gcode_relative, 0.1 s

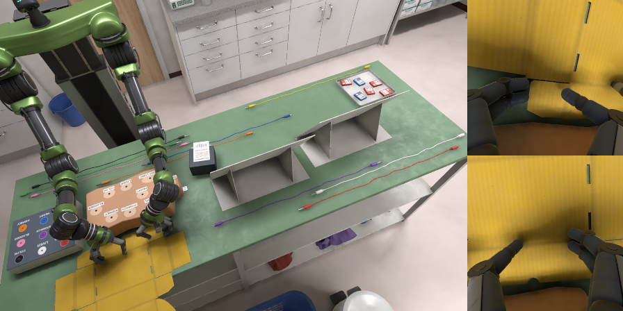R 769 -105 22, 31 -6 -95, -6 -100 4, 71, tips 0 -44 145, 12 44 146, -12 44 146. L 764 79 11, 24 -20 -95, 0 -98 21, 45, tips 0 32 130, 12 -30 130, -12 -30 130. Base. Camera 1289 302 1078, -57 17 -81, 41 91 -9

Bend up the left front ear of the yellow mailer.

T1 G91 G1 X0.0 Y0.0 Z0.0 A0.0 B0.0 C0.0 S72.5
T2 G91 G1 X-0.7 Y-2.7 Z0.1 A0.0 B0.0 C0.0 S45.2
